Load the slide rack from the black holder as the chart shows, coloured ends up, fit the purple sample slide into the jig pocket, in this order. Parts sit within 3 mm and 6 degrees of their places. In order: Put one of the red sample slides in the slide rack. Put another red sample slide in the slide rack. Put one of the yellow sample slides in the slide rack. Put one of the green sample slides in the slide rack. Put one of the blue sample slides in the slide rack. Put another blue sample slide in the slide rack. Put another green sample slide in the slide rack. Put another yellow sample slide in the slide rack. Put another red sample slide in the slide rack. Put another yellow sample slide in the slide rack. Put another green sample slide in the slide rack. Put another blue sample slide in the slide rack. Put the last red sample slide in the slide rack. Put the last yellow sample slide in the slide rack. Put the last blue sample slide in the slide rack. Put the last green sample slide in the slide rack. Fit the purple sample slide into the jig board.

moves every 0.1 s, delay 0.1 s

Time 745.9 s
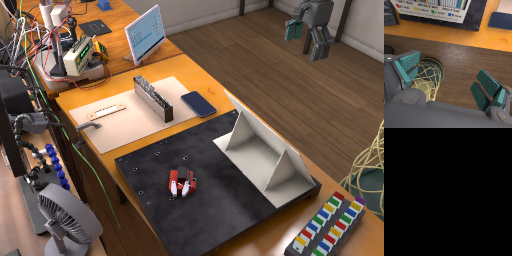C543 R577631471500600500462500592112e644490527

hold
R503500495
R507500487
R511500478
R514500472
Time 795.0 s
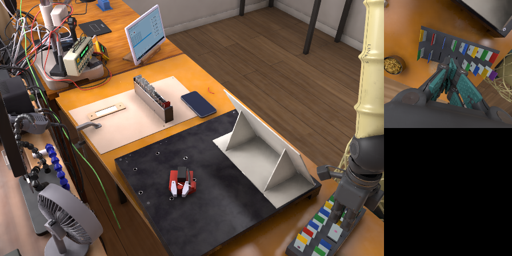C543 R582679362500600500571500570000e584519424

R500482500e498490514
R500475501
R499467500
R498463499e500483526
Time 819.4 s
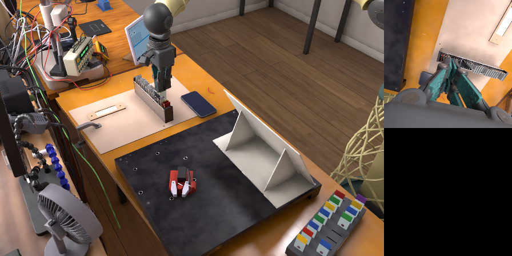C543 R473673489500600500442500582000e548570571

R501509500e498506500
R501512501
R501514501
R500513500
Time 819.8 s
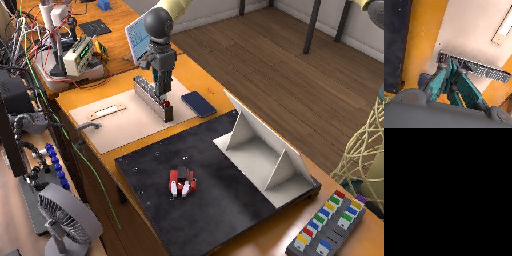C543 R473678489500600500442500582000e547571571

R501511499
R501509499
R501507499
R500505500
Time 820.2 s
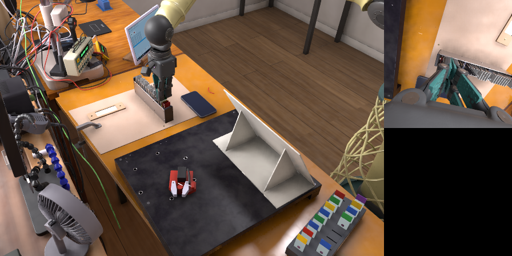C543 R473683489500600500442500582000e546572569

hold
hold
hold
R501499499500500500514
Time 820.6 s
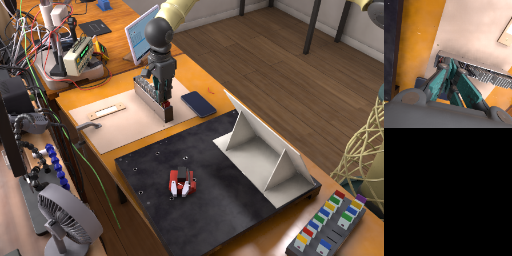C543 R473684490500600500442500582000e545572569

R501499499500500500506
hold
hold
hold
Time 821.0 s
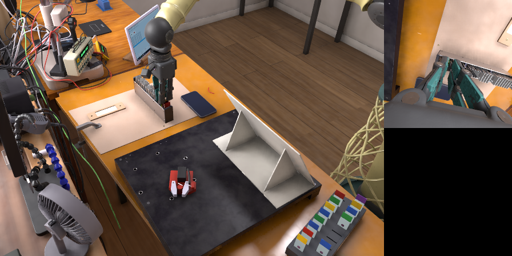C543 R473684489500600500442500582012e545572569

hold
R500495500
R501489500e503501504
R501482499
R502477497
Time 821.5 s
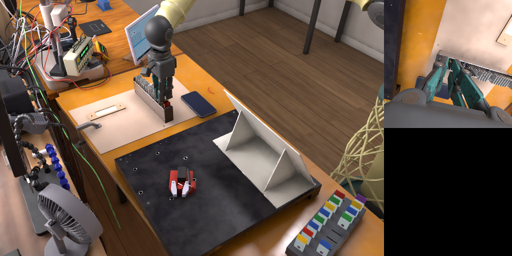C543 R473682489500600500442500582012e546572570

R503473492500501500500
R506473486500502500500e502488497
R510474475500504500500
R514478466500505500500e494480481
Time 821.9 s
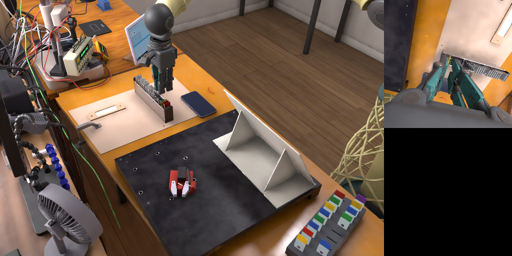C543 R474672486499600500444500583012e548568570

R517483456501507500500
R519487451500508499500e489477467
R519488450500509500500
R519490452499510500500e491481466
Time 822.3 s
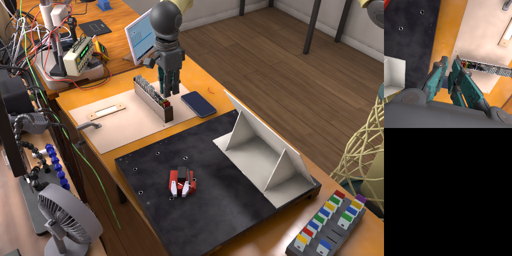C543 R480664469500600500452499588012e544558558

R518492454499510500500
R518495454499511499500e492483463
R520495452499512500500
R522495451499512500500e494483459
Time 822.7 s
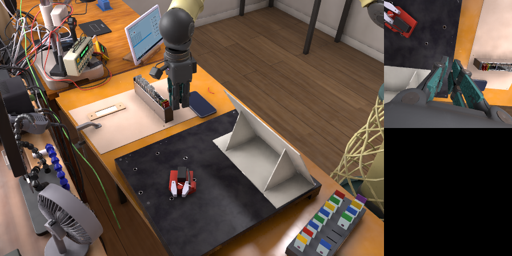C543 R488661448500600501467499594012e541548542

R523494451499513500500
R522496453499514500500e497486458
R521497453500514500500
R522498453499514500500e500488456
